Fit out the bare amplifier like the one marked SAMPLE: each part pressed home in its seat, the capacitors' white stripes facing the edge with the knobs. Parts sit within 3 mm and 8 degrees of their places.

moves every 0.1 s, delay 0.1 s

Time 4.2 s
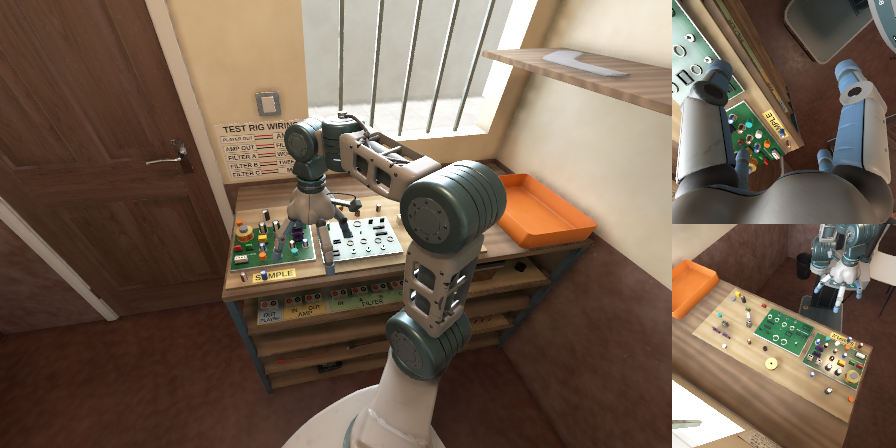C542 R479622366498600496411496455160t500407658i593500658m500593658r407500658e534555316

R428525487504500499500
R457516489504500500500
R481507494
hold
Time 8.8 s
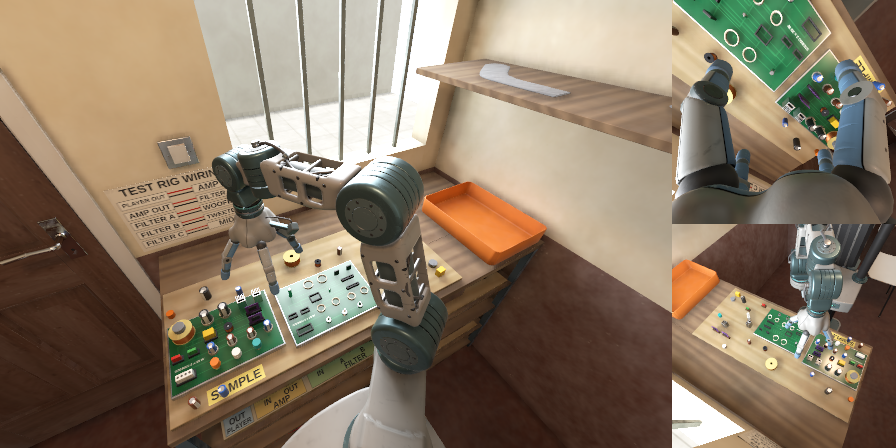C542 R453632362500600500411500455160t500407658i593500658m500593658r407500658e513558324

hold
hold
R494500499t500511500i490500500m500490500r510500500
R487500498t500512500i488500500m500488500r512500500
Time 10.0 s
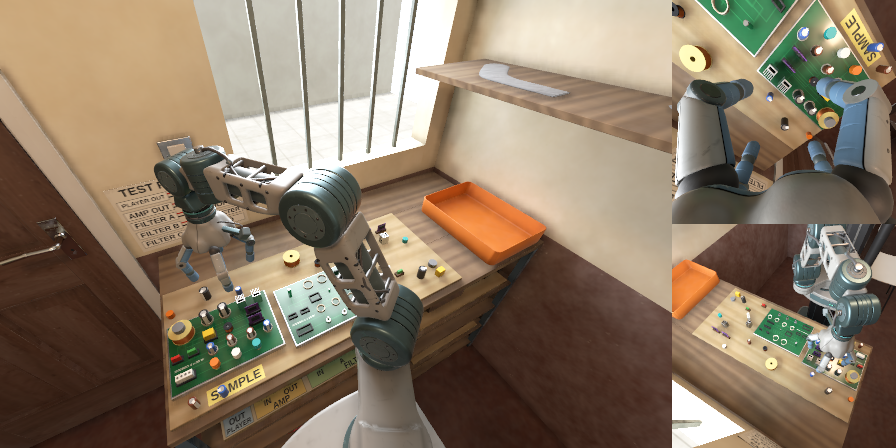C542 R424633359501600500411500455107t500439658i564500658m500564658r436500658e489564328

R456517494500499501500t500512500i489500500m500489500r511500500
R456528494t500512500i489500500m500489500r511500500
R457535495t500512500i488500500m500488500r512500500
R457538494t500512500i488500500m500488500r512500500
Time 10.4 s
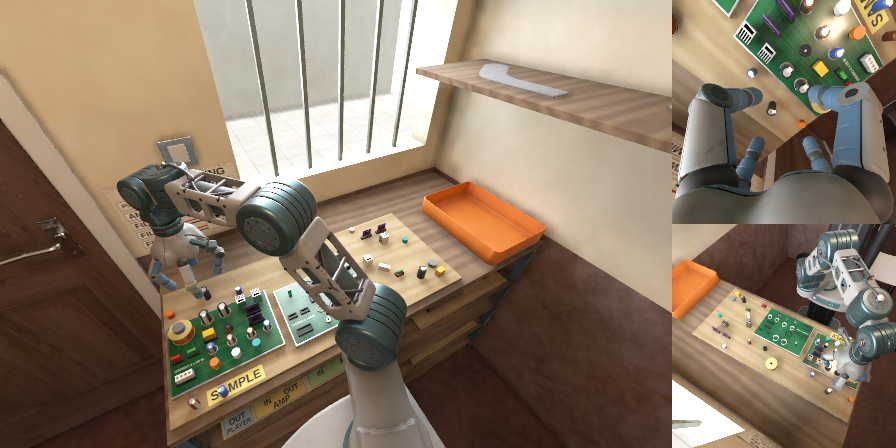C542 R407641356500600500411500454083t500451658i553500658m500553658r447500658e476569330

R458541494t500513500i487500500m500487500r513500500e460529502
R460542495t500513500i487500500m500487500r513500500e463531501
R466537496t500513500i487500500m500487500r513500500
R473529497501499501500t500506500i487500500m500487500r513500500
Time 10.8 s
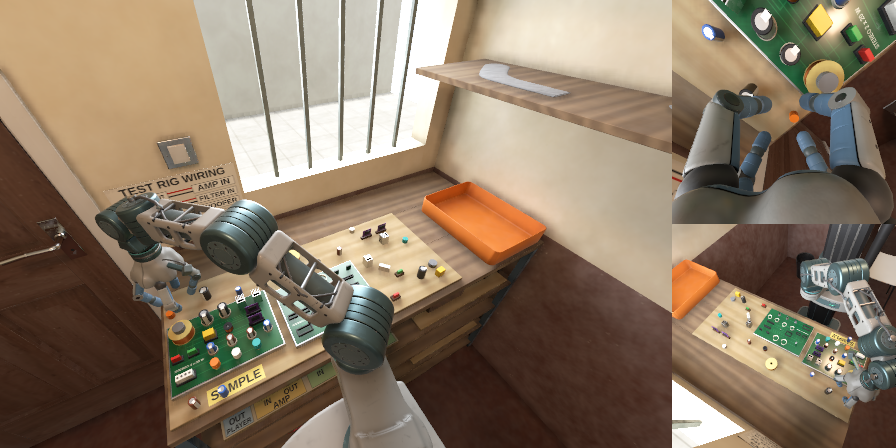C542 R390658354501600499411500454052t500467658i539500658m500539658r461500658e459581330

R479522497t500506500i488500500m500488500r512500500
R484516498t500506498i492500497m500492497r508500497
R491509499t500520492i475500488m500475488r525500488
Rt500506497i489500496m500489496r511500496
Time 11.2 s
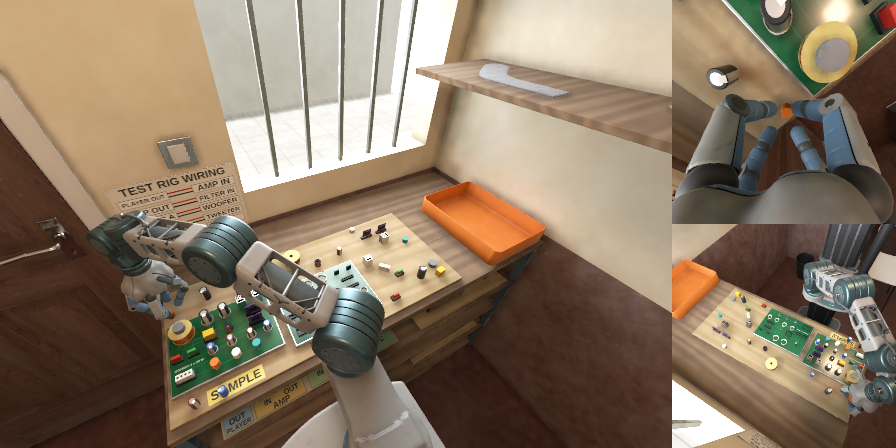C542 R382667353500600500411500454030t500476657i526500657m500526657r474500657e449589330

Rt500512493i478500489m500478489r522500489
Rt500490505i511500506m500511506r489500506
hold
Rt500478505i525500506m500525506r475500506
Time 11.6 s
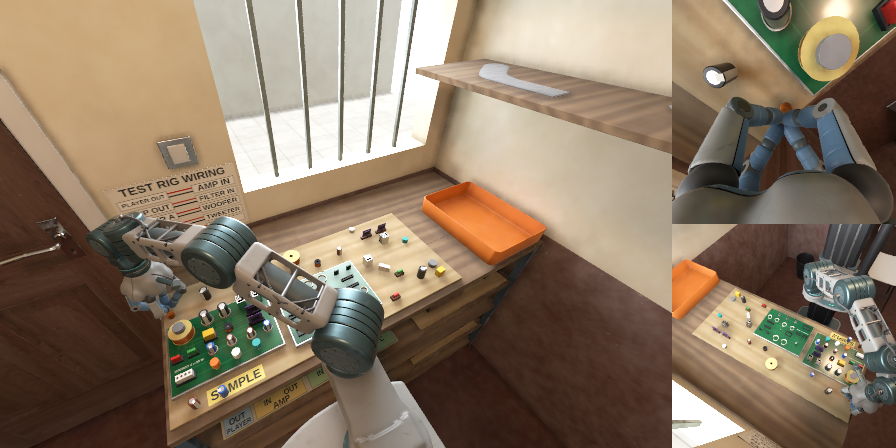C542 R381667353500600500411500454013t500483654i514500653m500515653r486500653e449589330

Ri519500503r481500503
hold
hold
hold
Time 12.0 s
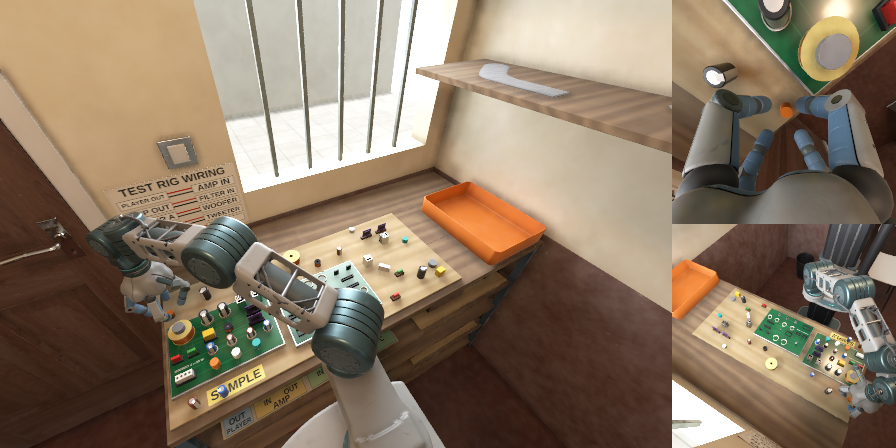C542 R381667353500600500411500454052t500464657i536500658m500536657r464500658e449589330

Rt500499500
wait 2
Rt500512500i488500500m500489500r512500500
Rt500512500
Rt500505500i495500500m500495500r505500500
Rt500510496i483500493m500484494r517500493
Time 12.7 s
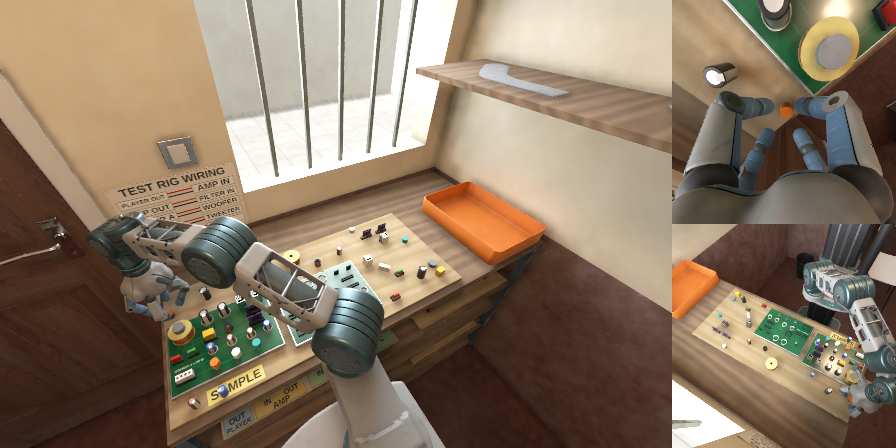C542 R381667353500600500411500454039t500472658i530500658m500530657r470500658e449589330

Rt500502500i497500500m500497500r503500500
Rt500513495i480500491m500481492r520500491
Rt500522488i468500480m500469480r532500480
Rt500504499i494500498m500494498r506500498
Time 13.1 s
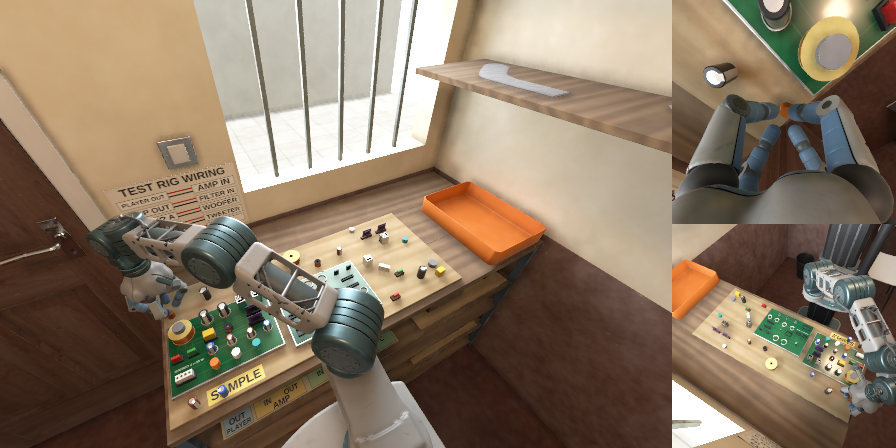C542 R381667353500600500411500454023t500478656i519500655m500520655r481500655e449589330

Rt500489505i515500507m500513506r485500507
Rt500488506m500513507
hold
Rm500505502
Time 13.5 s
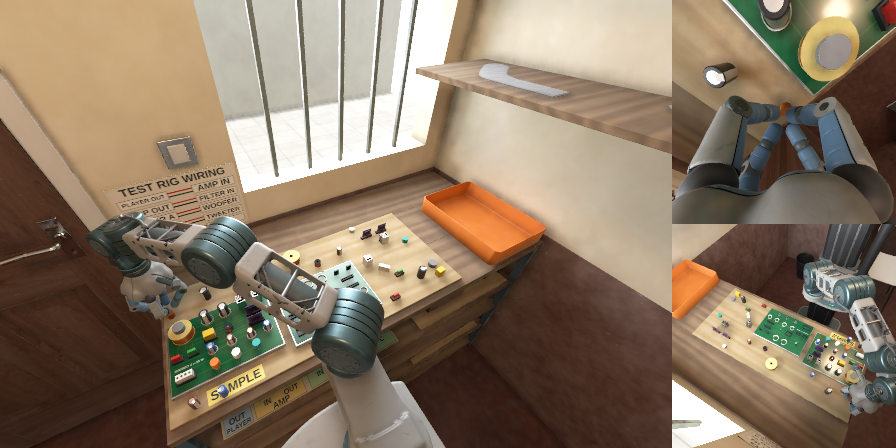C542 R381667353500600500411500454023t500478656i519500655m500520655r481500655e449589330

hold
R500502500
R500511498
R499521497
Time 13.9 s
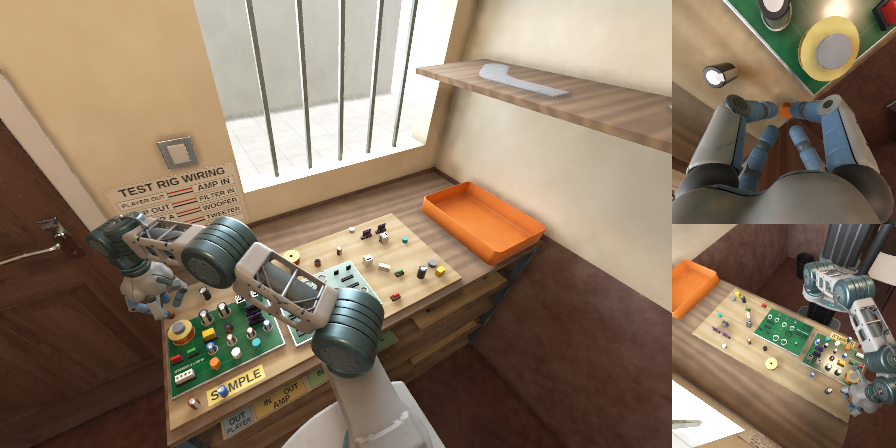C542 R381668353500600500411500454030t500476657i524500657m500525657r476500657e448590330

R499520498
R500512499
hold
R501501500
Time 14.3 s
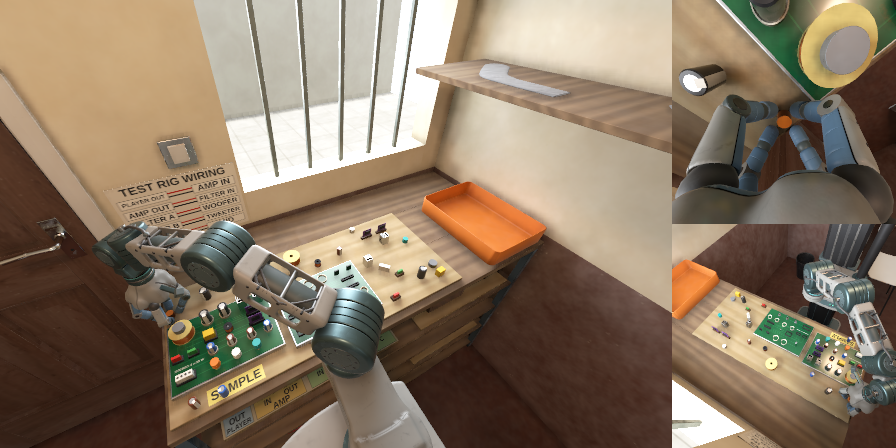C542 R381674352500600500411500454030t500476657i524500657m500525657r476500657e448592330

R500501500
hold
hold
hold
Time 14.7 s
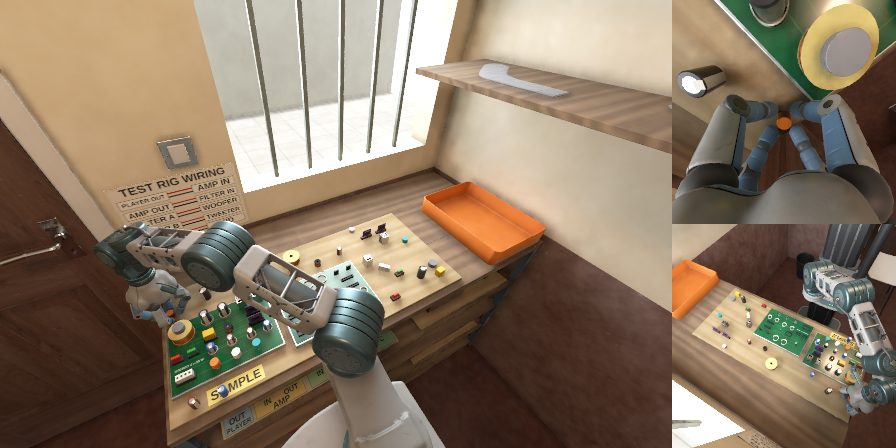C542 R381674352500600500411500454030t500476657i524500657m500525657r476500657e448592330

hold
R500500500
R500499500t500499501i501500501
R500498500
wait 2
Rt500501499
Ri499500499
Rt500506499i494500499m500496500r504500500
Rt500505500
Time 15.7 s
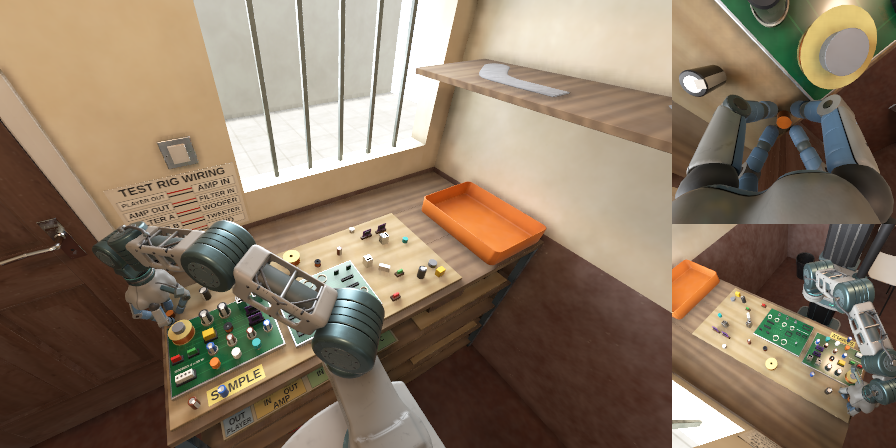C542 R381674352500600500411500454030t500476657i525500658m500525657r476500657e448591330

Ri495500500m500496500r504500500
Rt500504500i496500500m500495500r504500500
Rt500505500i496500500r504500500
Rt500505500i495500500m500495500r504500500
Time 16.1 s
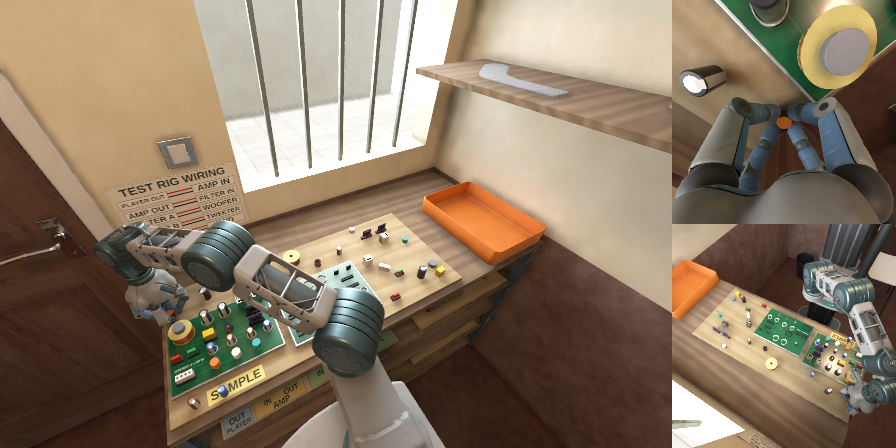C542 R381674352500600500411500454020t500481657i519500657m500520657r480500657e448591330

Rt500499500i498500500m500501500r505500500
Rt500505497i492500496m500492496r507500496
Rt500514492i479500488m500478488r521500488
Rt500522486i468500477m500467478r531500478
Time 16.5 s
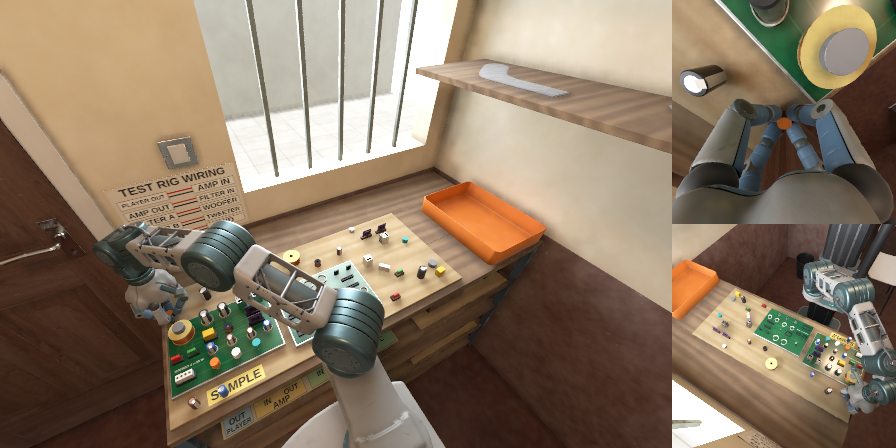C542 R381674352500600500411500454015t500484657i517500657m500518657r483500657e448591330

Rt500523485i466500475m500466476r533500476
Rt500522486i467500476
Rt500521487
Rr532500477
hold
R500498500
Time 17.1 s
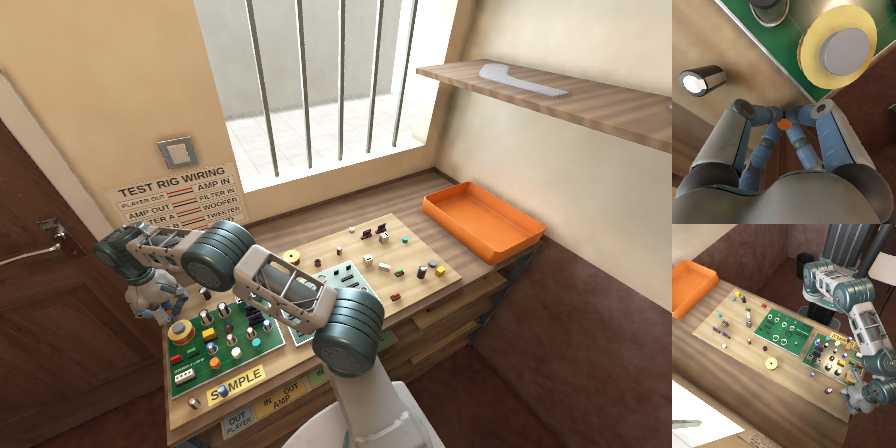C542 R381674352500600500411500454013t500485656i516500657m500517657r484500656e448591330

R500490500
R501478500
R503465500
R508458499
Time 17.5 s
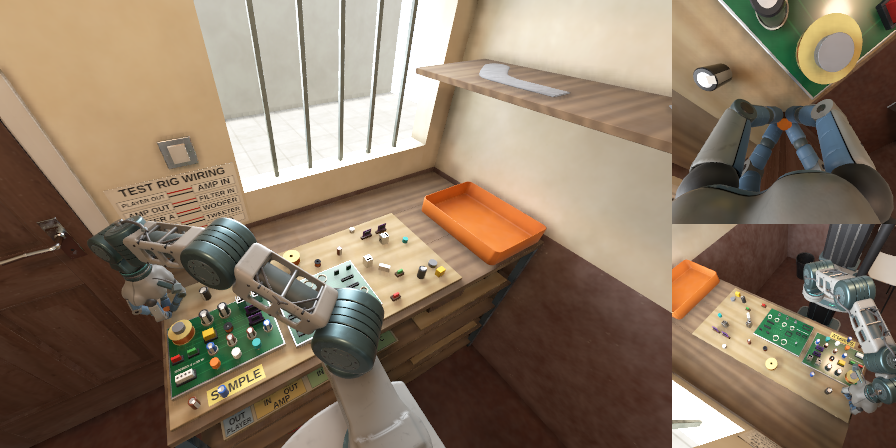C542 R381668352500600500411500454013t500485656i516500657m500517657r484500656e448589329

R525468499
R545484498e542475502
R562495498
R571499497
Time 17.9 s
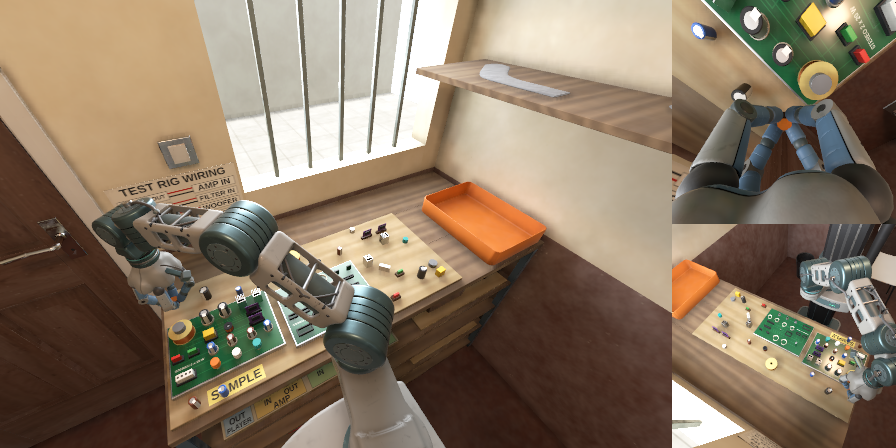C542 R398657351499600501411500454013t500485656i516500657m500517657r484500656e466577329

R575500496
R576500496
R576500496
R575501496
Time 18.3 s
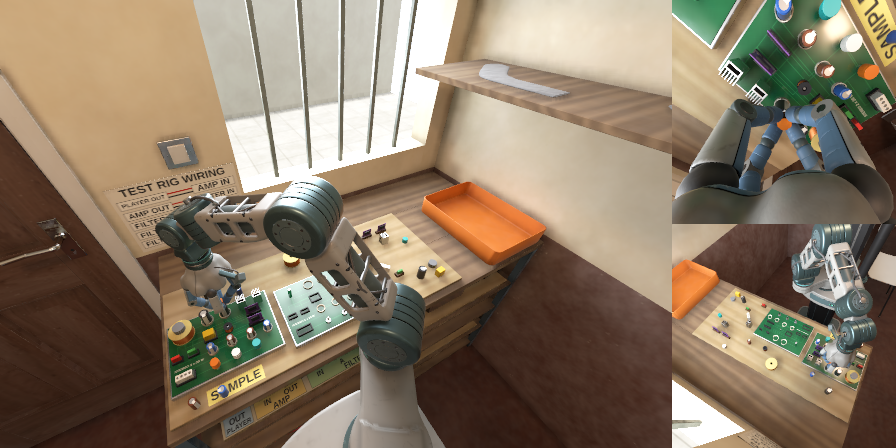C542 R426657350499600501411499454013t500485656i516500657m500517657r484500656e486567327

R575502496
R575505496
R575508496
R574509497
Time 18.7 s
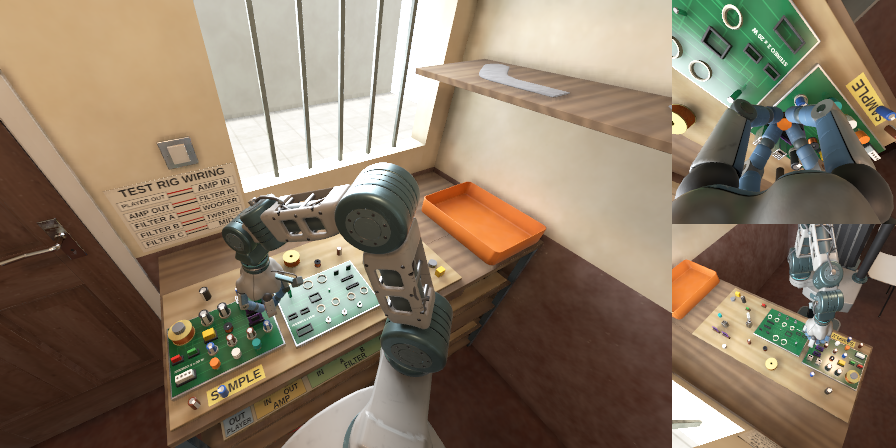C542 R461659348499600501411499454013t500485656i516500657m500517657r484500656e518558320

R573509497
R568508496
R552506497
R534504498
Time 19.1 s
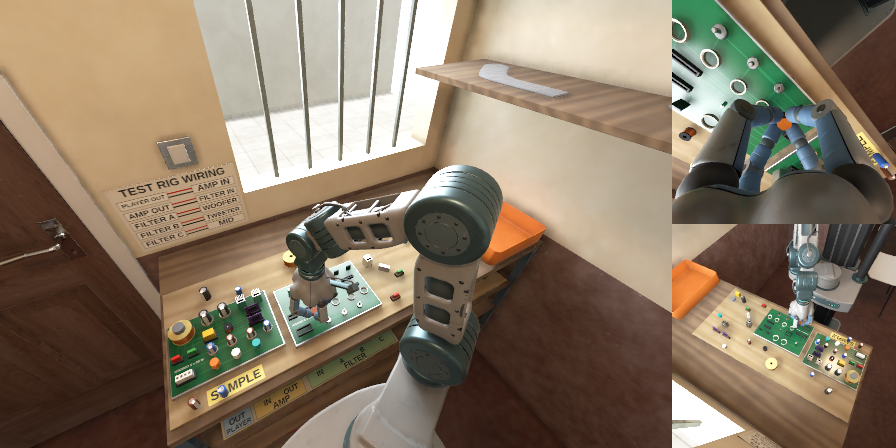C542 R489662346499600501411499453013t500485656i516500657m500517657r484500656e537555312

R516502500
Rt500520488i467500476m500466476
hold
hold
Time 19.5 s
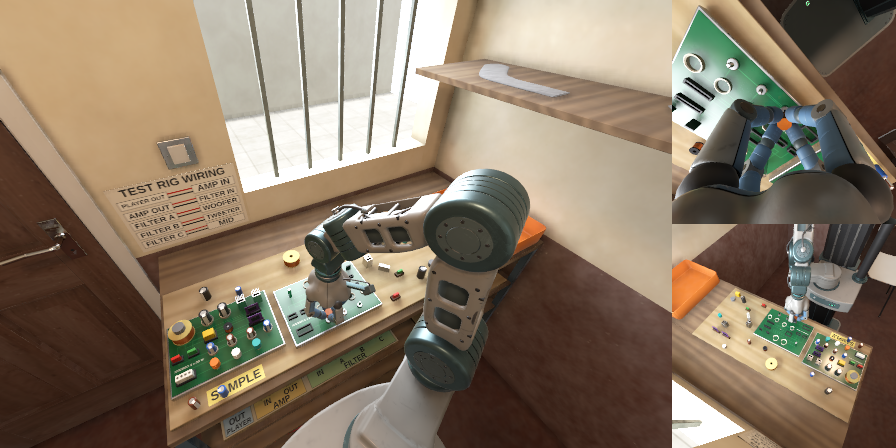C542 R493663346499600500411500454013t500485656i516500657m500517657r484500656e539555310

hold
R499503499
R499507499
R499509499
R500509500
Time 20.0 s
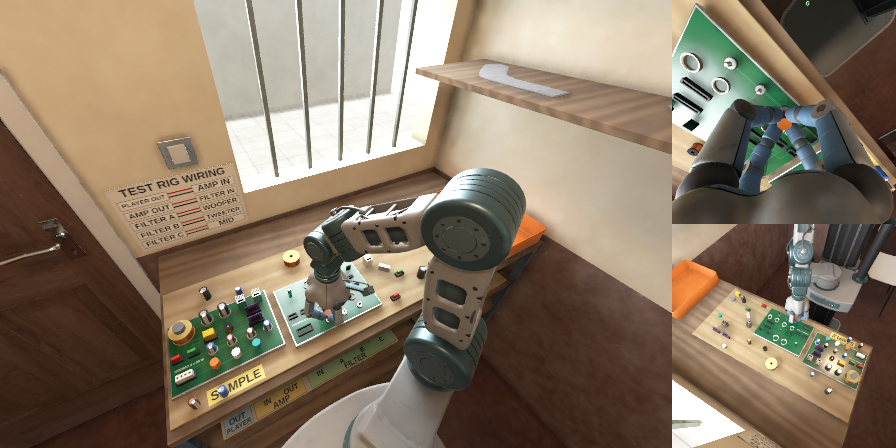C542 R493664346500600500411500454013t500485656i516500657m500517657r484500656e538555311

R500508500
R500508500
R500509500
R500509500
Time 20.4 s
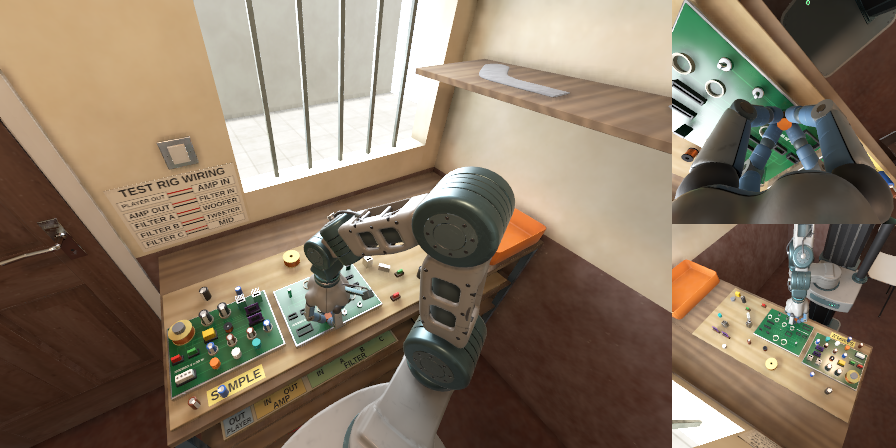C542 R493668346500600500411500454013t500485656i516500657m500517657r484500656e536555312

R500509500499500500500
Rt500522487i467500477m500467477
hold
hold
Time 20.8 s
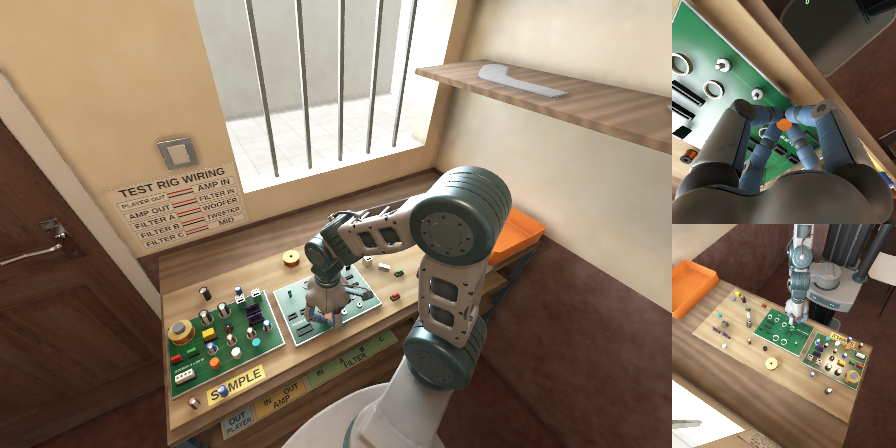C542 R493668346499600500411499454013t500485656i516500656m500516656r484500656e535555313

R500504500t500511494i482500490m500482490r517500490
R500501500t500499500i500500499m500499500r501500500
R500501500t500498500i502500500m500502500r498500500
R500501500t500496500i504500500m500504500r496500500
Rt500496500i504500500m500504500r496500500
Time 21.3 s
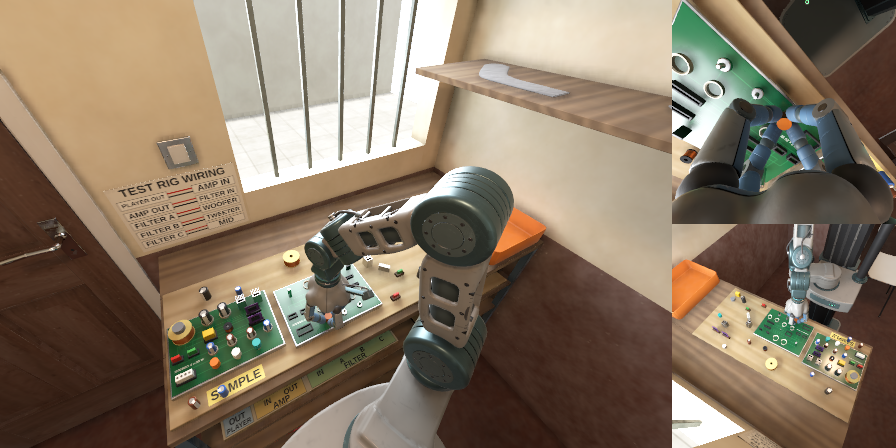C542 R493668346499600500411499454016t500483656i518500657m500518657r482500657e536555313

Rr497500500
Rt500497500i503500500r498500500
Rm500502500r498500500
Rt500498501i502500501r498500501
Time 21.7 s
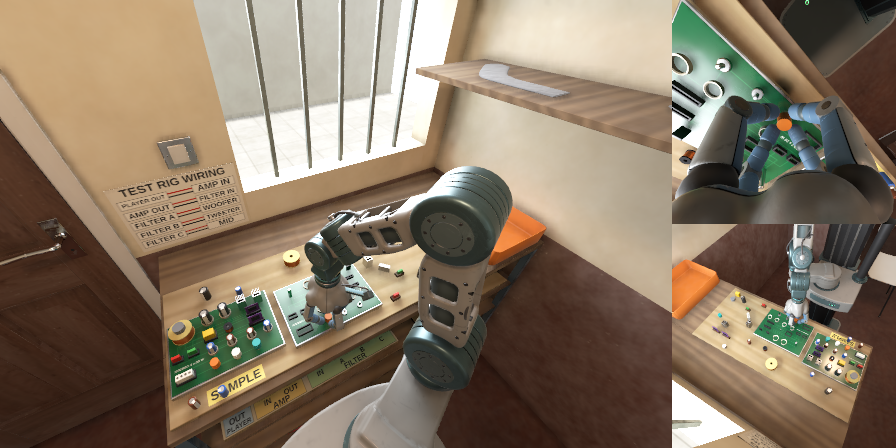C542 R493668346500600500411499454024t500478656i522500657m500522657r479500657e536555313

R500495500t500498501i502500501m500502500r498500501
R500486500r498500501
R500483500
R500487500
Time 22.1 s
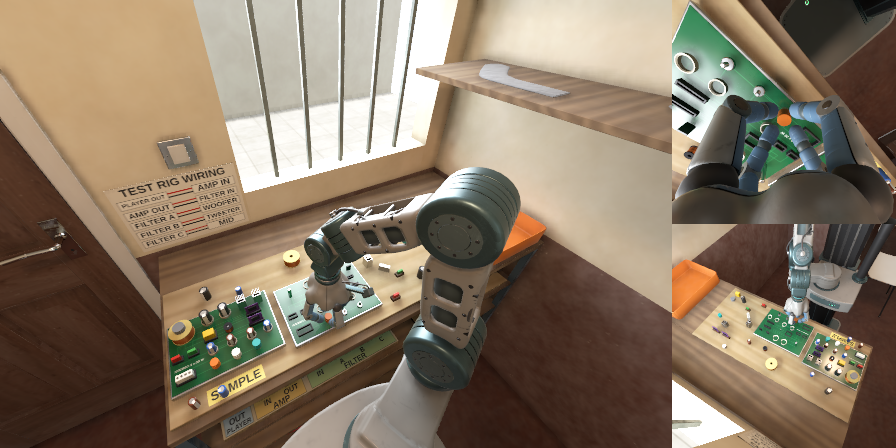C542 R493665346499600500411499454028t500476657i524500657m500524657r477500657e537555311

R504494504
R512498510
R527500520
R542500532
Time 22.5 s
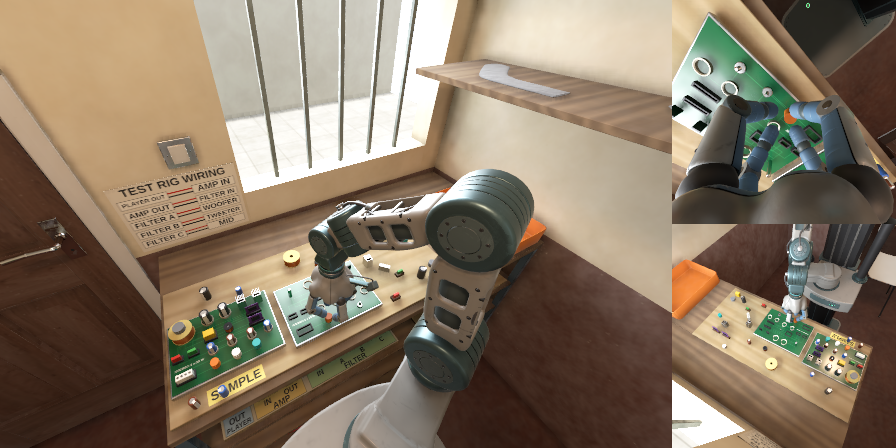C542 R497662349499600500411499454029t500476657i524500658m500524657r476500658e540554310

R553500540
R557501544e513506509
R558502545
R559504544501501499500
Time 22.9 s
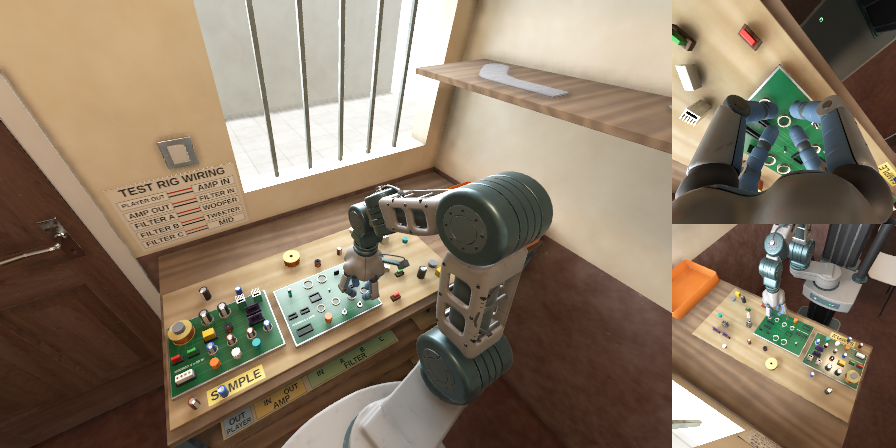C542 R519662365499600499411499454029t500476657i524500658m500524657r476500658e545555312

R557505544
R556506543
R548505537
R534503526
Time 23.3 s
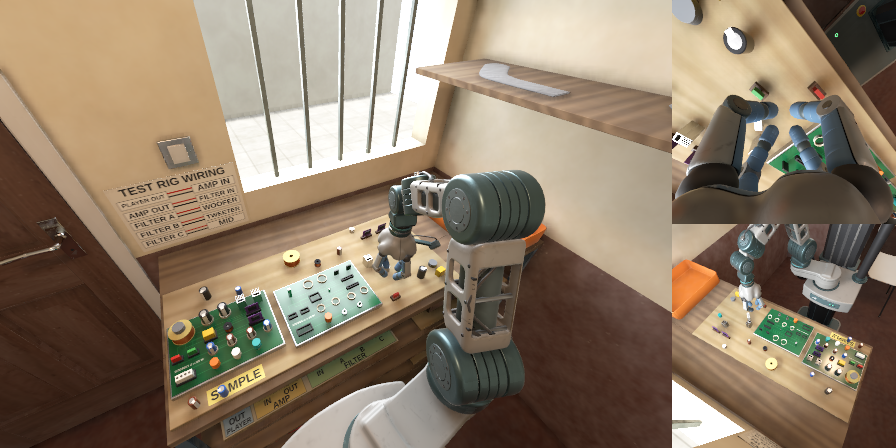C542 R543664383499600499411499454029t500476657i524500658m500524657r476500658e550559322

R518501515
R507500506
hold
hold
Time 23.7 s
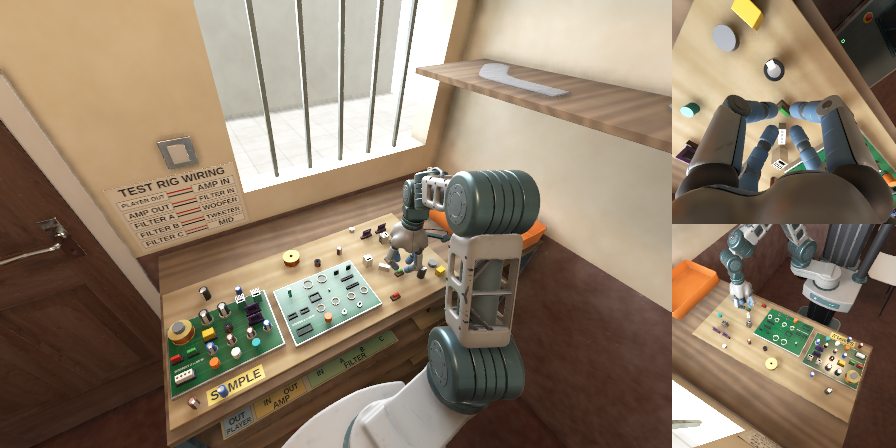C542 R550665389500600500411500454029t500476657i524500658m500524657r476500658e553562327

hold
hold
hold
R498506500500498500500
R497511500500497500500
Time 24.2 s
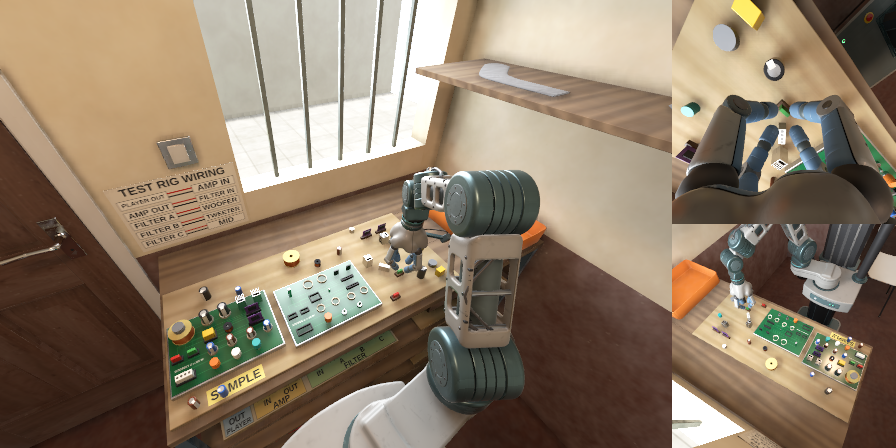C542 R550665389500600500411500454029t500476657i524500658m500524657r476500658e553562327

R498515500
R499515500
R500513500
R500509500
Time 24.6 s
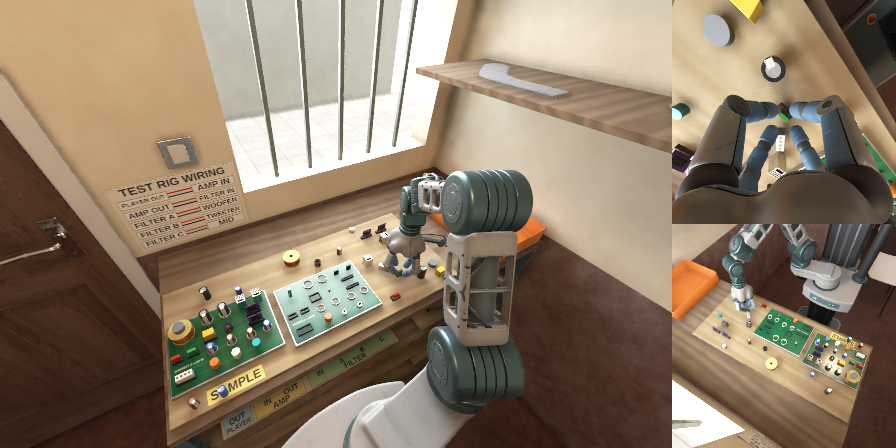C542 R549671389500600500412500452029t500476657i524500658m500524657r476500658e552564331

hold
R500501500
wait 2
Rt500504500i495500500m500496500r505500500
hold
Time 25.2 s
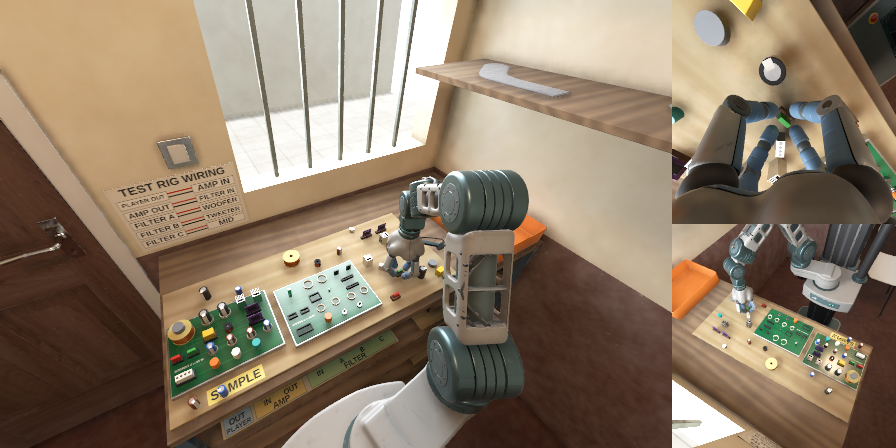C542 R550673389500600500412500452029t500476657i524500658m500524657r476500658e552564331

Rt500504500i495500500r505500500
Rt500504500i495500500m500496500r505500500
Rt500504500i495500500m500496500r505500500
Rt500505500i495500500m500496500r505500500
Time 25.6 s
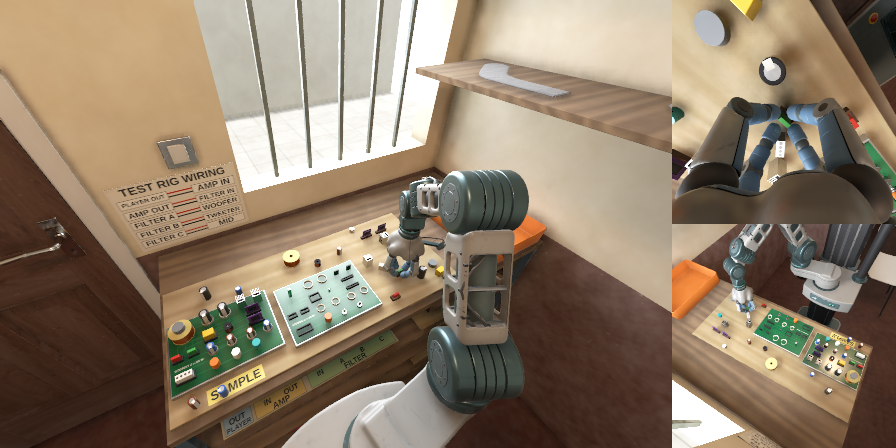C542 R550673389500600500412500452020t500481657i519500658m500520657r481500658e552564331

Rt500505500i495500500m500499500r505500500
Rt500500499i495500500m500501500r505500500
Ri495500500r506500500
Ri499500500r506500500
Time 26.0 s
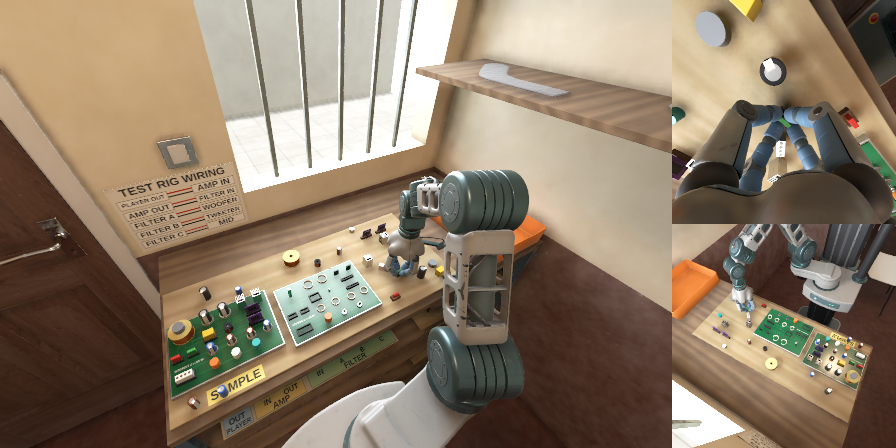C542 R550672389500600500412500452017t500483658i513500658m500519658r487500658e552564331

Rt500501500i498500499m500499499r501500499
Rt500506498i490500495m500491496r509500495
Rt500511495i482500490m500483492r516500490
Rt500514493i477500486m500479489r521500486
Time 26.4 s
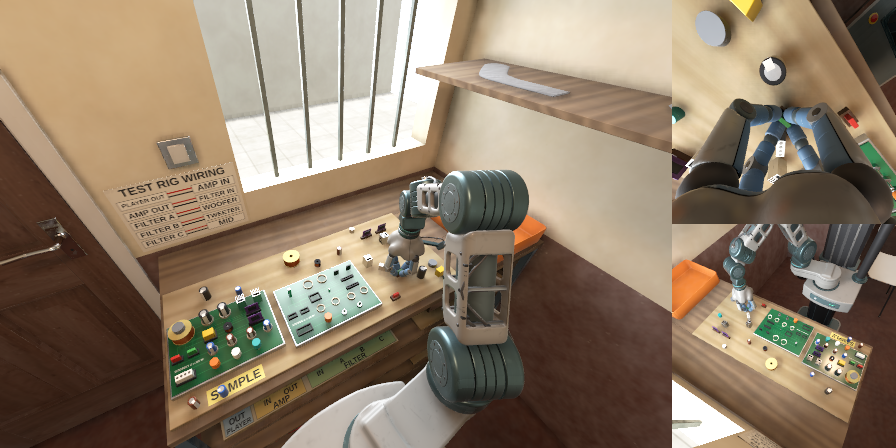C542 R550673389500600500412500452015t500484657i512500658m500518657r490500658e552564331

Rr520500487
Ri479500487
hold
hold
R499491500t500518489i470500479m500472482r528500480
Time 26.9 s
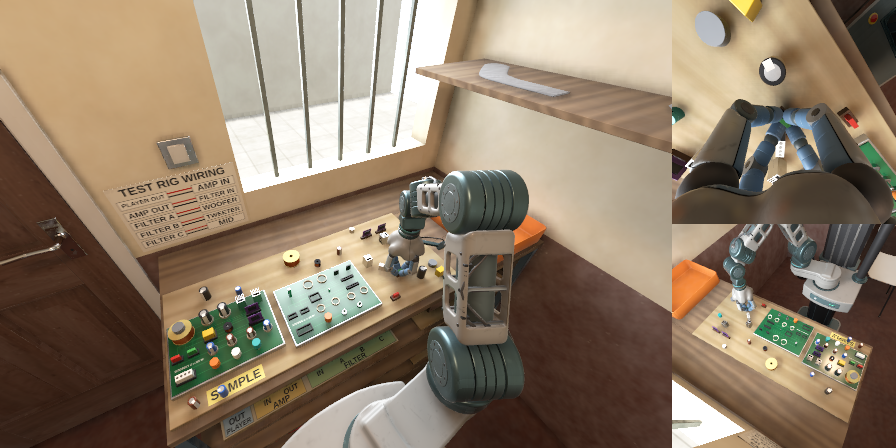C542 R550673389500600500412500452013t500485656i511500657m500517657r491500657e552564331

R499481500t500521486i466500474m500468478r532500475
R497478498t500516490i473500481m500474484r525500482
R493483496t500515492i475500483m500476486r523500484
R477491489
